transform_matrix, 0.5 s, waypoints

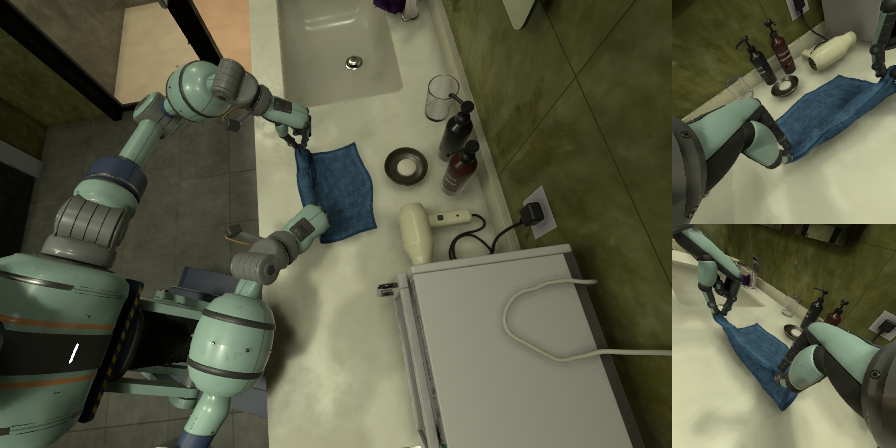R 452 352 85, -7 31 -95, 61 77 21, 0, tips 17 39 123, 17 56 124, 6 45 63, -10 43 55. L 374 539 81, 2 -10 -99, -97 -25 0, 0, tips 15 -35 125, 18 -51 125, 6 -45 63, -10 -43 56. Camera 626 138 774, -17 29 -94, 97 21 -11
right matrix: -0.792 0.607 -0.069 0.452 0.562 0.767 0.310 0.352 0.241 0.207 -0.948 0.085; gripper: 0.000; thumb: 0.017 0.039 0.123; index: 0.017 0.056 0.124; middle: 0.006 0.045 0.063; ring: -0.010 0.043 0.055
left matrix: 0.245 -0.969 0.025 0.374 -0.964 -0.246 -0.099 0.539 0.102 0.001 -0.995 0.081; gripper: 0.000; thumb: 0.015 -0.035 0.125; index: 0.018 -0.051 0.125; middle: 0.006 -0.045 0.063; ring: -0.010 -0.043 0.056

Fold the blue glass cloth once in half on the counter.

right matrix: -0.788 0.616 -0.020 0.491 0.565 0.735 0.375 0.369 0.246 0.284 -0.927 0.068; thumb: 0.016 0.046 0.121; index: 0.018 0.049 0.122; middle: 0.006 0.044 0.063; ring: -0.010 0.043 0.056
left matrix: 0.244 -0.969 0.024 0.412 -0.964 -0.245 -0.099 0.556 0.102 0.001 -0.995 0.069; thumb: 0.016 -0.049 0.120; index: 0.018 -0.041 0.121; ring: -0.010 -0.043 0.055
